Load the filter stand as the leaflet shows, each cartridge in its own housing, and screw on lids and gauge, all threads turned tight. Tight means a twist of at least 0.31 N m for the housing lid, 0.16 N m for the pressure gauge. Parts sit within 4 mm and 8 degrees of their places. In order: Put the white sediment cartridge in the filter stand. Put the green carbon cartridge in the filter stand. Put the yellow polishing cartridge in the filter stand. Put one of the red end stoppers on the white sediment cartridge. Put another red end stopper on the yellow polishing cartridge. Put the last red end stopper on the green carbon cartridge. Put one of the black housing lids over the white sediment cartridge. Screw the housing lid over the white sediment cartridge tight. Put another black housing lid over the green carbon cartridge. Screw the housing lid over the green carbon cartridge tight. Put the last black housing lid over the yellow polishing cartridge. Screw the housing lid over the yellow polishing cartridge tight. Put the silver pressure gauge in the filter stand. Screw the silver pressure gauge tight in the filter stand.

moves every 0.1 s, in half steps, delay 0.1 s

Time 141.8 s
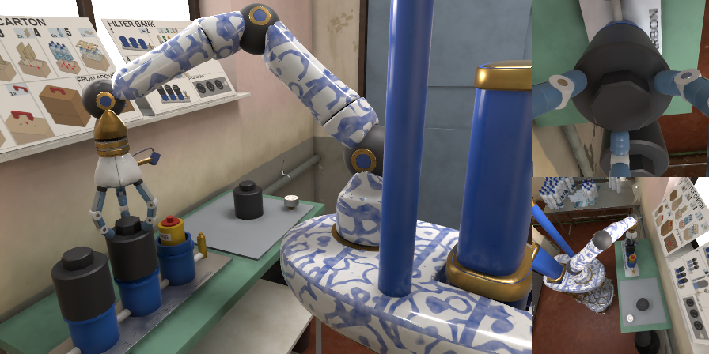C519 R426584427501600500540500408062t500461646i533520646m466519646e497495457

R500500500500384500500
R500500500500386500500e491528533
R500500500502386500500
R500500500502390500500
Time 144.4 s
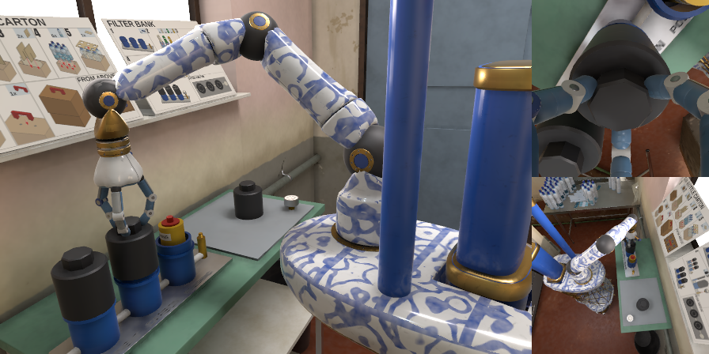C519 R427584427500600500588500453042t500471646i526515646m476515645e496497461

R502498500500616500500
R502498500500614500500
R502498500500614502500i474483486
R504496500500616502500
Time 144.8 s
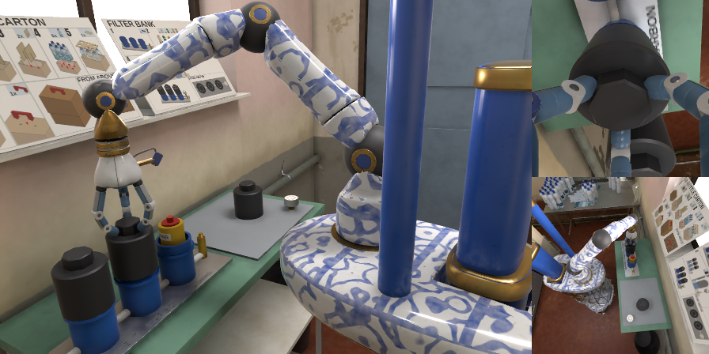C519 R427584427500600500522500402042t500471646i526515645m475515646e497493455

R504496498500616500500
R504496498500616500500
R504496498500616502500
R504496498500614502500
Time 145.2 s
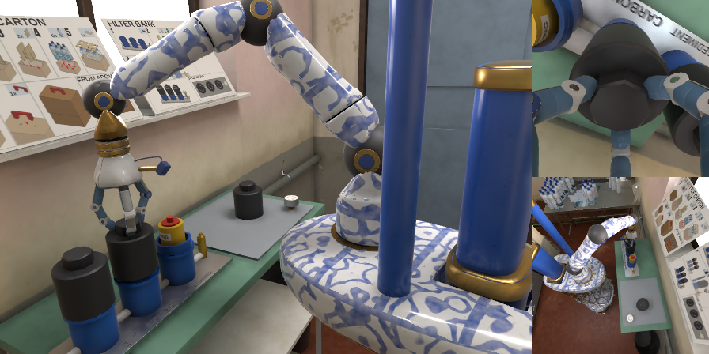C519 R427584427500600500440500420042t500471646i525515646m475515646e499490448

R504496498500614500500m526482485
R502496498500616500500
R502496498500616502500e504494480
R502496498500614502500
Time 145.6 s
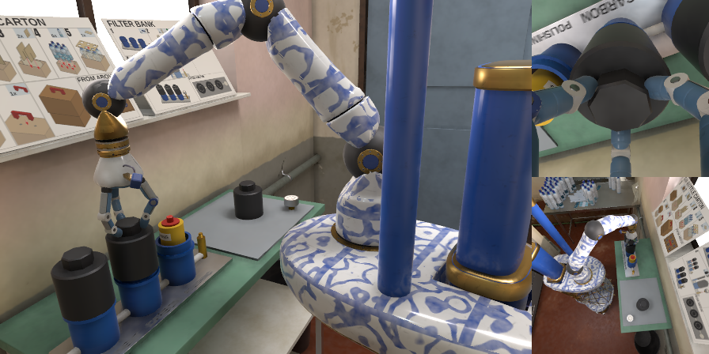C519 R427584427501600500400501493042t500471646i525516646m475515646e499488442

R502496498500614502500
R502496496500616502500
R502496496500616502500
R502496498500614502500t500523490i475481485
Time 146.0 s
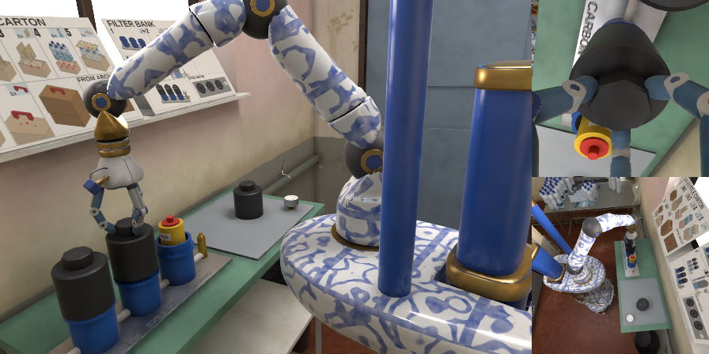C519 R427585427500600500430500571043t500471646i526516646m475515646e500487437

R502496498500614502500
R500496498500616502500
R500496496500616502500
R500496498500614502500
